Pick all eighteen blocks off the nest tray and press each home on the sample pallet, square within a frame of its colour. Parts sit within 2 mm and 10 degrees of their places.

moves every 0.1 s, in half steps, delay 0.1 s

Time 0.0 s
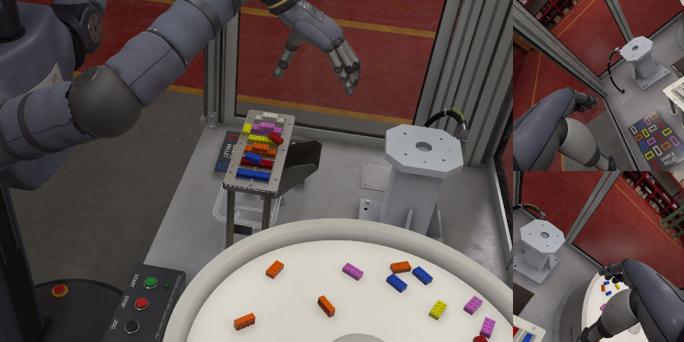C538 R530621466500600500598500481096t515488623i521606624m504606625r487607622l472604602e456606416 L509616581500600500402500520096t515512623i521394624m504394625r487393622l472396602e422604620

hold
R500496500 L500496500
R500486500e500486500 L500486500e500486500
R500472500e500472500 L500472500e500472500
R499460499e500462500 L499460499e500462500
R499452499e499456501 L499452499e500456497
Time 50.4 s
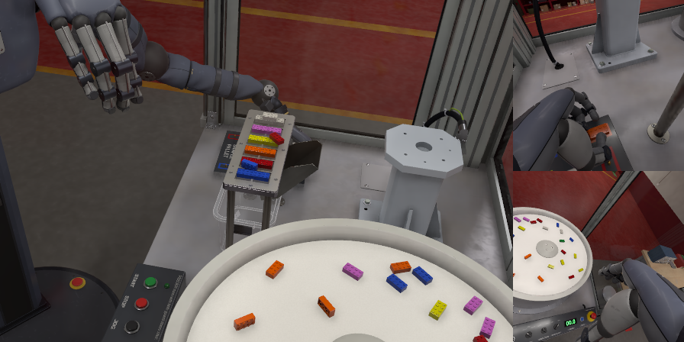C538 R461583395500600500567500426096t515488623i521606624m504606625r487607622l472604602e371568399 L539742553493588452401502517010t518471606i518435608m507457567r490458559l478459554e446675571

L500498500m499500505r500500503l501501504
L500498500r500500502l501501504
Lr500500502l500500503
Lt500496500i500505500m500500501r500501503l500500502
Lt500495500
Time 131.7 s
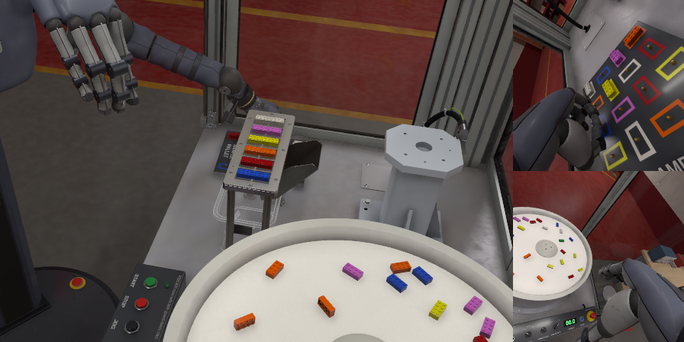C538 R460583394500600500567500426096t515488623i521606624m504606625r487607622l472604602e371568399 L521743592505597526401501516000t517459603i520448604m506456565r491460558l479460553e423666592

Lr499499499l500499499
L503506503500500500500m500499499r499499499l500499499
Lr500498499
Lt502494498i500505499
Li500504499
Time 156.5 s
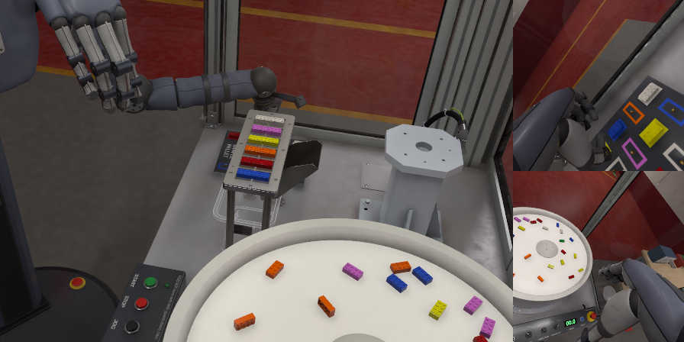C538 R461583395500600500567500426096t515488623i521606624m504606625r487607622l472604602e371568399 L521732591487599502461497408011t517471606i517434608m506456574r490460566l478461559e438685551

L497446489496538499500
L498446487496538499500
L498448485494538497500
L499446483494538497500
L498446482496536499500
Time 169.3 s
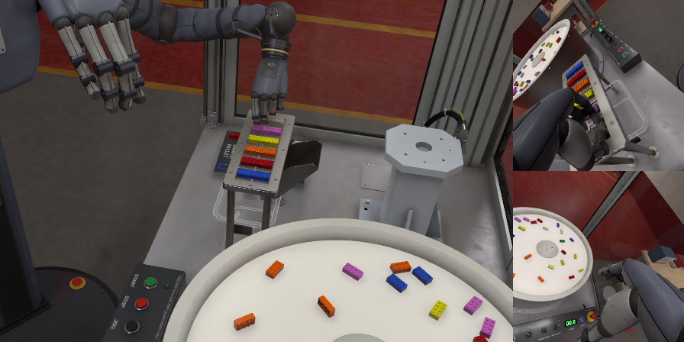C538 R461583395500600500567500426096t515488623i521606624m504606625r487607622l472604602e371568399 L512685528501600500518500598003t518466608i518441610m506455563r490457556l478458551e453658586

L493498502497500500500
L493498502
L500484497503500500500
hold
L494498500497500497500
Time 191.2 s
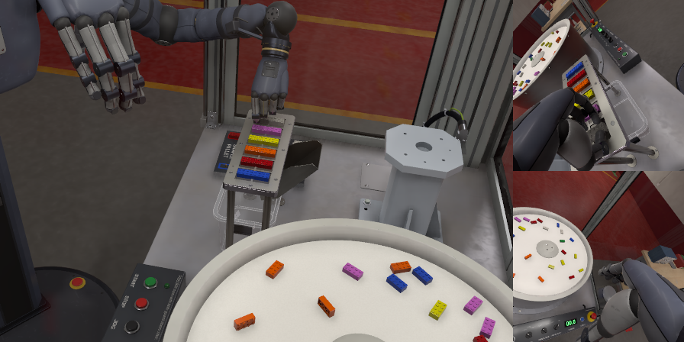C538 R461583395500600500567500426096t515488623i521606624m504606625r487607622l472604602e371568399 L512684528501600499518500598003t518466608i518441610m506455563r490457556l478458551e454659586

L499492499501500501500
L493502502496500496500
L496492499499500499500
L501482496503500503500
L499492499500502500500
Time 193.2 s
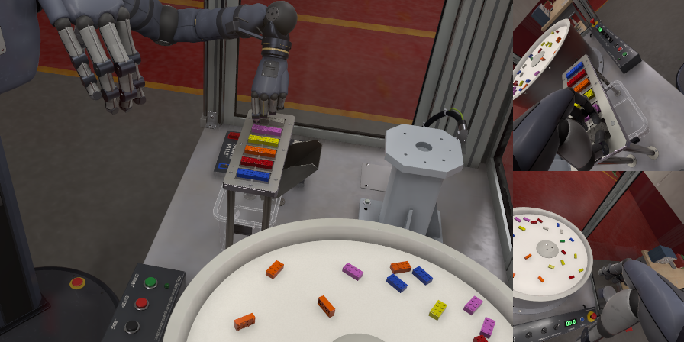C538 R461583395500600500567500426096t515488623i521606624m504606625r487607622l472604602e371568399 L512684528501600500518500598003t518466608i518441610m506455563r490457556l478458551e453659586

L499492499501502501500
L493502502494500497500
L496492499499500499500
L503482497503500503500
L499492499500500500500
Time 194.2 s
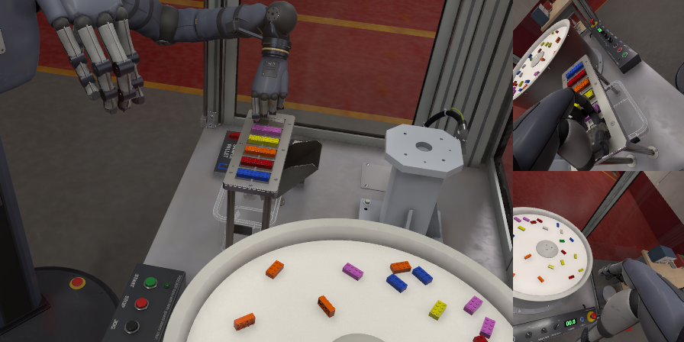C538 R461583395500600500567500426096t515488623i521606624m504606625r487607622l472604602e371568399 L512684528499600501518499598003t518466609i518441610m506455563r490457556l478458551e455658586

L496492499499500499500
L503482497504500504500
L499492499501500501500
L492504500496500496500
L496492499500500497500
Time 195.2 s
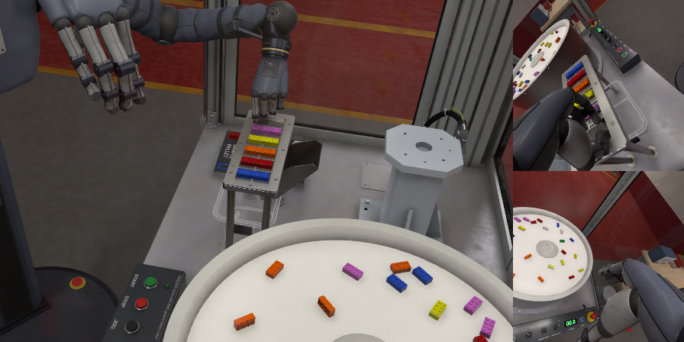C538 R461583395500600500567500426096t515488623i521606624m504606625r487607622l472604602e371568399 L512684528501600500518500598003t518466608i518441610m506455563r490457556l478458551e454659586

L503486497503500503500
L499492499498500496500
hold
L499492499499500499500
hold
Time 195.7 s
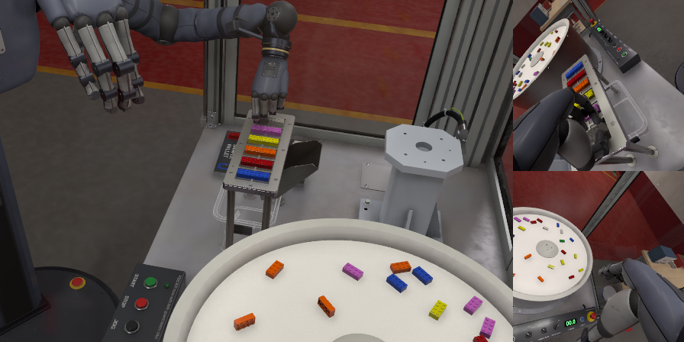C538 R461583395500600500567500426096t515488623i521606624m504606625r487607622l472604602e371568399 L512684528500600501519499598003t518466609i519441610m506455563r490457556l478458551e454658586

hold
L494500500499500499500
L490504502497500497500
L499492499501500501500
L504482496506500505500
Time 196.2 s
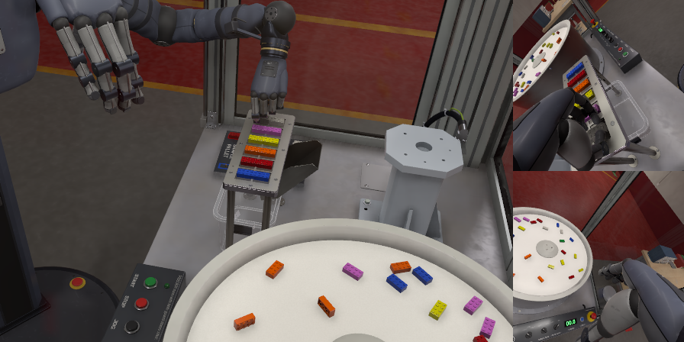C538 R461583395500600500567500426096t515488623i521606624m504606625r487607622l472604602e371568399 L512684528501600499518501598003t518466608i518441610m506455563r490457556l478458551e453659586

L499492499501500501500
L492502500494500495500
L496492499499500499500
L503484497504500504500
L499492499501500501500
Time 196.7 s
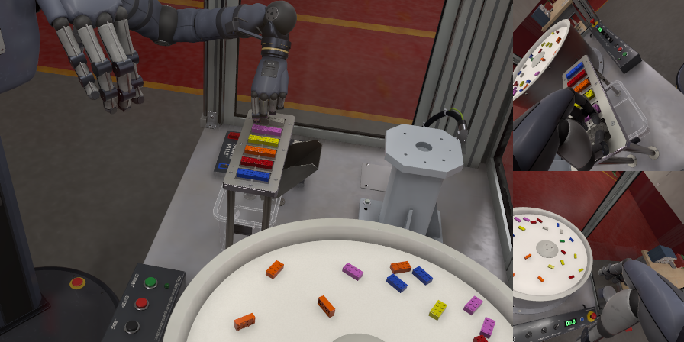C538 R461583395500600500567500426096t515488623i521606624m504606625r487607622l472604602e371568399 L512684528499600501518499598003t518466609i518441610m506455563r490457556l478458551e454659586

L492502500496500496500
L496492499499500499500
L503484497504500504500
L499492499501502501500
L492502500495500493500
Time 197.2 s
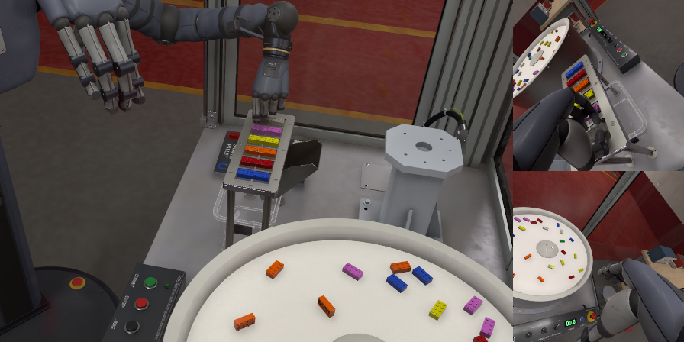C538 R461583395500600500567500426096t515488623i521606624m504606625r487607622l472604602e371568399 L512684528498600502518499598003t518466609i519441610m506455563r490457556l478458551e455658586

L496494499499500499500
L503484497504500504500
L499492499501500501500
L492502500496500496500
L496494499499500499500
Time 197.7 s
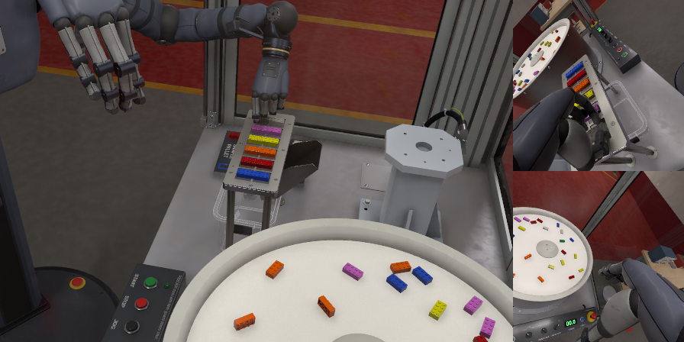C538 R461583395500600500567500426096t515488623i521606624m504606625r487607622l472604602e371568399 L512684528500600500518500598003t518466609i519441610m506455563r490457556l478458551e454658586

L503484497504500504500
L499492499501502501500
L492502500496500496500
L496494499499500499500
L503484497504500504500
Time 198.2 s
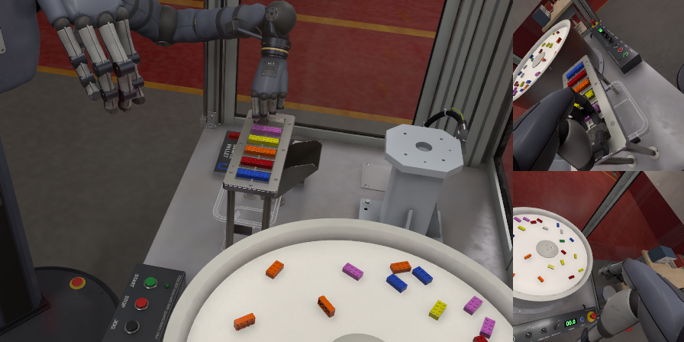C538 R461583395500600500567500426096t515488623i521606624m504606625r487607622l472604602e371568399 L512684528501600499518501598003t518466608i518441610m506455563r490457556l478458551e454659586

L499492499501500501500
L492502500497500495500
L496494499500500497500
L503484497504500504500
L499494499500502503500
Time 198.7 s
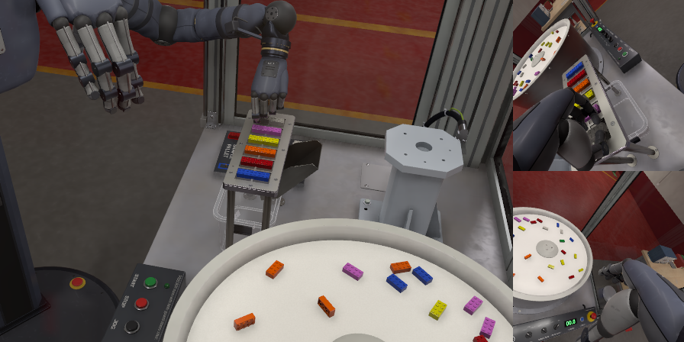C538 R461583395500600500567500426096t515488623i521606624m504606625r487607622l472604602e371568399 L512684528500600501518499598003t518466609i518441610m506455563r490457556l478458551e454659586

L492502500494500495500
L496494499499500499500
L503484497504500504500
L499494499501500501500
L492502500497500495500
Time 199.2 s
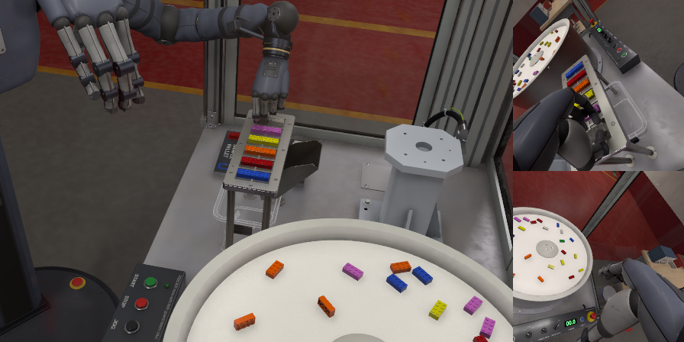C538 R461583395500600500567500426096t515488623i521606624m504606625r487607622l472604602e371568399 L512684528498600501518499598003t518466609i519441610m506455563r490457556l478458551e455658586

L496494499499500499500
L503484497503500505500
L499494499501502501500
L492502500497500495500
L496494499500500497500
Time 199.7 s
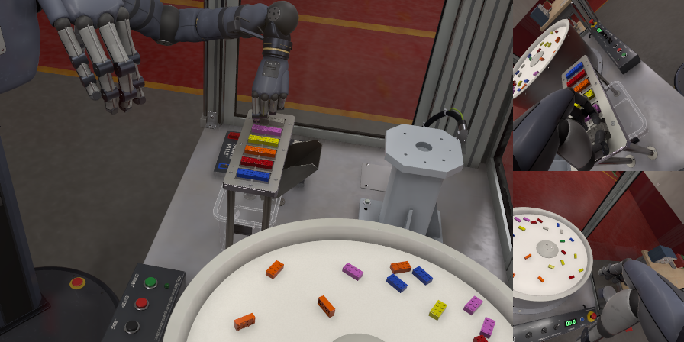C538 R461583395500600500567500426096t515488623i521606624m504606625r487607622l472604602e371568399 L512684528500600500519500598003t518466608i518441610m506455563r490457556l478458551e455658586

L503484497504500504500
L499494499501500501500
L493502502494500495500
L497494500499500499500
L504484496506500505500
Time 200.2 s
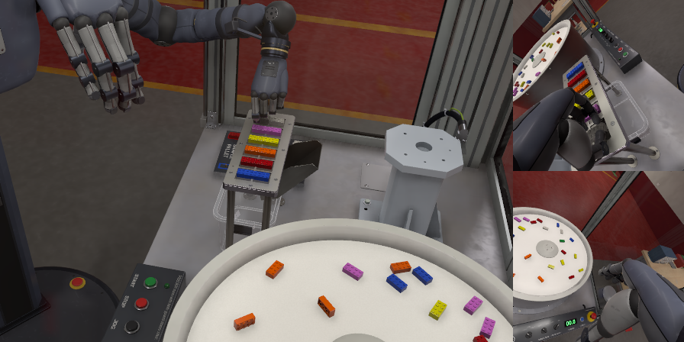C538 R461583395500600500567500426096t515488623i521606624m504606625r487607622l472604602e371568399 L512684528501600499518501598003t518466608i518441610m506455563r490457556l478458551e453659586

L499494499501500501500
L492502500494500495500
L497494500499500499500
L503484497504502504500
L499494499501502501500
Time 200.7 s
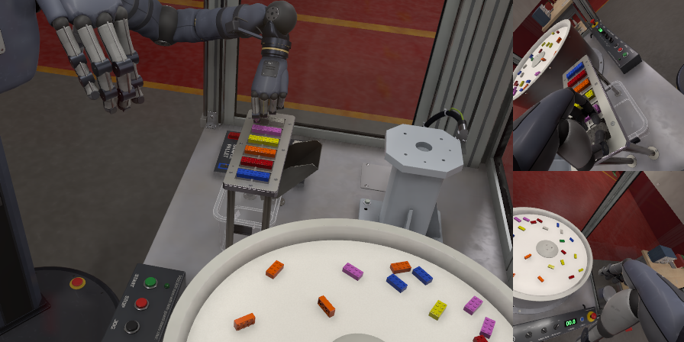C538 R461583395500600500567500426096t515488623i521606624m504606625r487607622l472604602e371568399 L512684528499600501518500598003t518466608i518441610m506455563r490457556l478458551e454659586

L492502500495500493500
L497494500499500499500
L503484497505500507500
L499494499501500501500
L492502500495500493500
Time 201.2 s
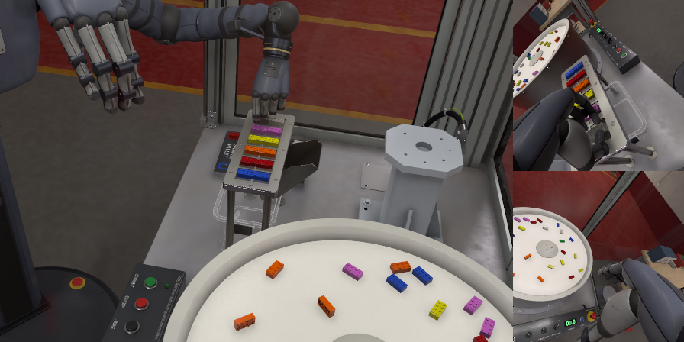C538 R461583395500600500567500426096t515488623i521606624m504606625r487607622l472604602e371568399 L512684528498600502519499598003t518466609i519441610m506455563r490457556l478458551e455658585

L497494500500500497500
L503484497505500507500
L499494499501500501500
L492502500495500493500
L497494500497500497500
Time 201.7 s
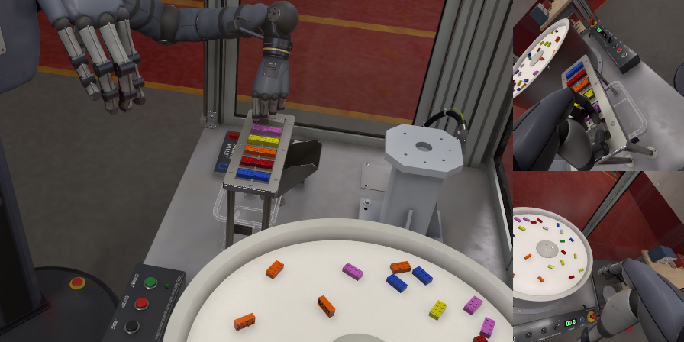C538 R461583395500600500567500426096t515488623i521606624m504606625r487607622l472604602e371568399 L512684528500600501518500598003t518466608i519441610m506455563r490457556l478458551e455658586

L503484497503500505500
L499494499501500501500
L492502500495500493500
L497494500500500497500
L504484496505500507500
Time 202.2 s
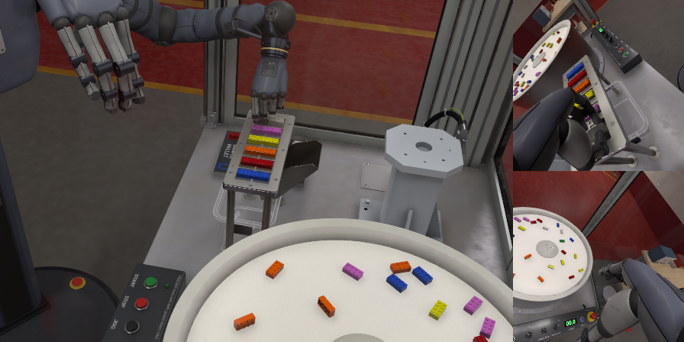C538 R461583395500600500567500426096t515488623i521606624m504606625r487607622l472604602e371568399 L512684528501600499518501598003t517466608i518441610m506455563r490457556l478458551e453659586

L499494499501500501500
L492504500495500493500
L497494500499500499500
L503484497505502507500
L499494499501502501500
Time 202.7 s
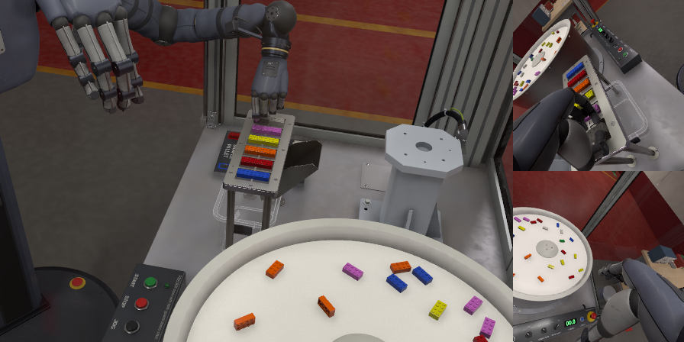C538 R461583395500600500567500426096t515488623i521606624m504606625r487607622l472604602e371568399 L512684528499600501518500598003t518466608i518441610m506455563r490457556l478458551e454659586

L492504500495500493500
L497494500497500497500
L503484497503500505500
L499494499501500501500
L492502500495500493500
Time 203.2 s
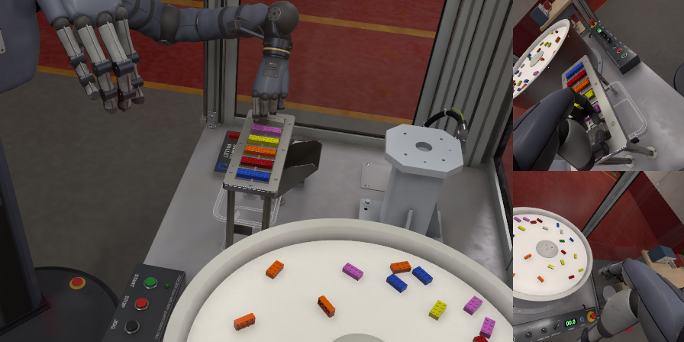C538 R461583395500600500567500426096t515488623i521606624m504606625r487607622l472604602e371568399 L512684528498600501519499598003t518466609i519441610m506455563r490457556l478458551e455658585

L497494500500500497500
L504484496505500507500
L503486497
L499492499498500496500
hold
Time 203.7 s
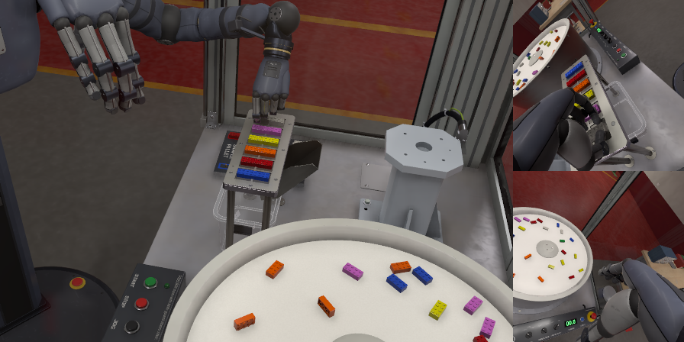C538 R461583395500600500567500426096t515488623i521606624m504606625r487607622l472604602e371568399 L512684528498600501518499598003t518466609i519441610m506455563r490457556l478458551e455658585

hold
hold
L493498499497500497500
L490502499496500496500
L496494496500500503500
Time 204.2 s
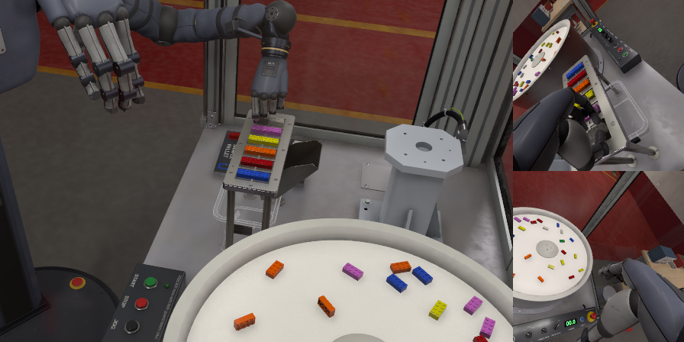C538 R461583395500600500567500426096t515488623i521606624m504606625r487607622l472604602e371568399 L512684528501600499518500598003t518466608i518441610m506455563r490457556l478458551e454659586

L503484494506500508500
L497492497503500503500
L490500499495500493500
L494492497499502499500
L503484494505502507500
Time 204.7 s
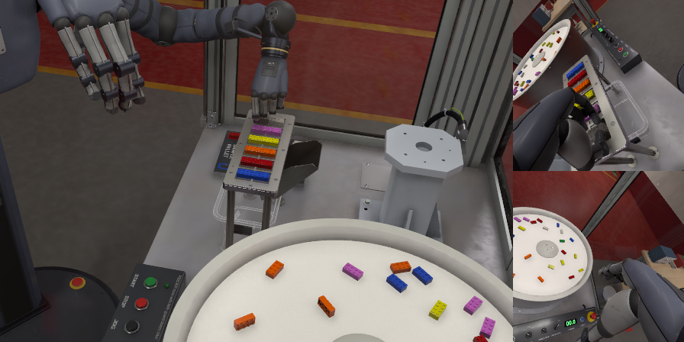C538 R461583395500600500567500426096t515488623i521606624m504606625r487607622l472604602e371568399 L512684528501600499518500598003t517466608i518441610m506455563r490457556l478458551e454659586

L496492496501500501500
L490498499495500490500
L494492497499500499500
L501484493505500507500
L496492496501502501500
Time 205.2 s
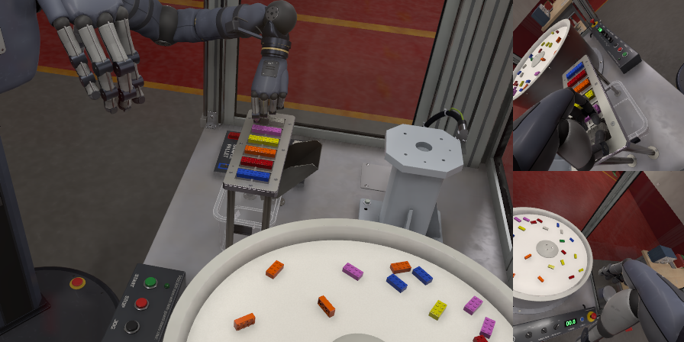C538 R461583395500600500567500426096t515488623i521606624m504606625r487607622l472604602e371568399 L512684528499600501518499598003t518466609i518442610m506455563r490457556l478458551e454659586

L490498499495502493500
L496492496499500499500
L501486493503500505500
L496492496501500501500
L489498498495500493500
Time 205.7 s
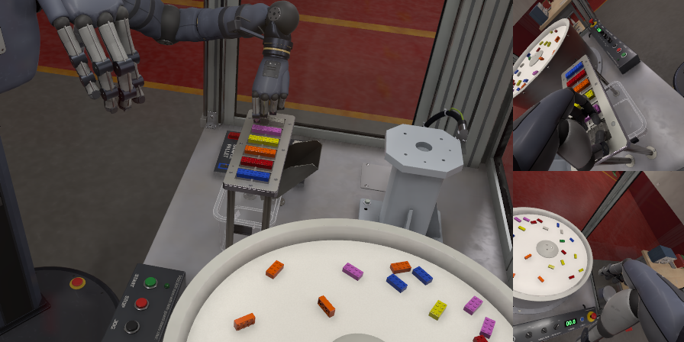C538 R461583395500600500567500426096t515488623i521606624m504606625r487607622l472604602e371568399 L512684528498600502519499598003t518466609i519442610m506455563r490457556l478458551e455658585

L493492496499500499500
L500484494503502505500
L496490496501502501500
L489496498495500493500
L493490496499500499500
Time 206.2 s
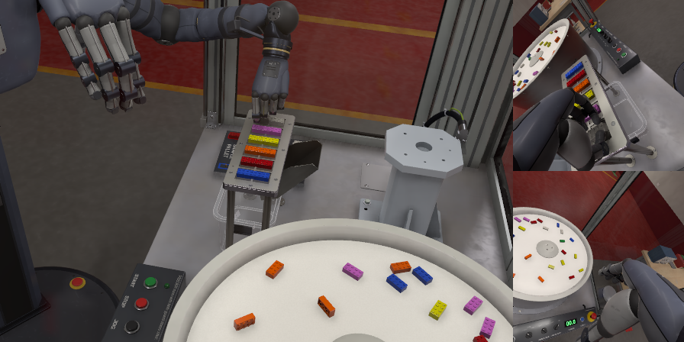C538 R461583395500600500567500426096t515488623i521606624m504606625r487607622l472604602e371568399 L512684528500600501519499598003t518466609i518442610m506455563r490457556l478458551e455658586

L500484494505500507500
L494490495501500501500
L489496498495500493500
L493490496497502497500
L500484494503502505500
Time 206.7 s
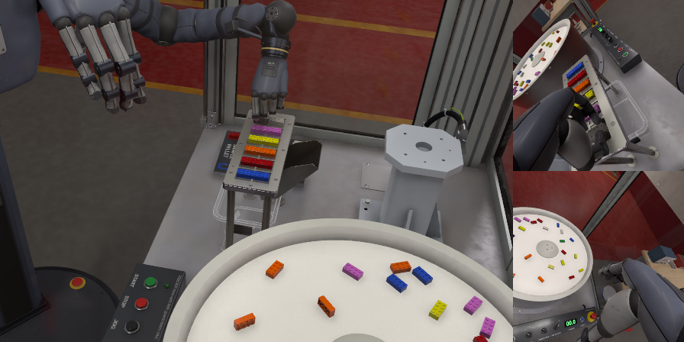C538 R461583395500600500567500426096t515488623i521606624m504606625r487607622l472604602e371568399 L512684528501600500518500598003t517466609i518441610m506455563r490457556l478458551e454659586

L494490495501500501500
L489496498495500493500
L493490496499500499500
L500484494505502507500
L494490495501502501500
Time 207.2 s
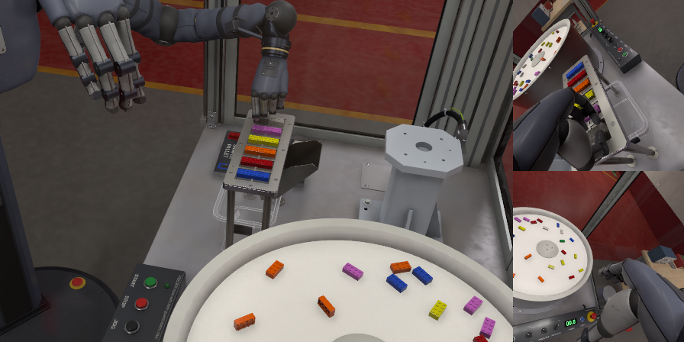C538 R461583395500600500567500426096t515488623i521606624m504606625r487607622l472604602e371568399 L512684528499600501518499598003t518467609i518442610m506455563r490457556l478458551e454659586

L489496498497500492500
L493490496497500497500
L500484494502500507500
L494490495500502503500
L489496498497500492500
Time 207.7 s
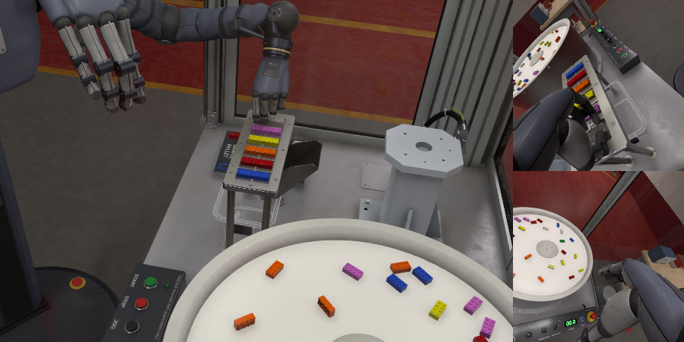C538 R461583395500600500567500426096t515488623i521606624m504606625r487607622l472604602e371568399 L512684528497600501518499598003t518467609i518442610m506455563r490457556l478458551e455658585

L493490496500500497500
L501484493505500507500
L500488494502502504500
L498492496497500497500
hold
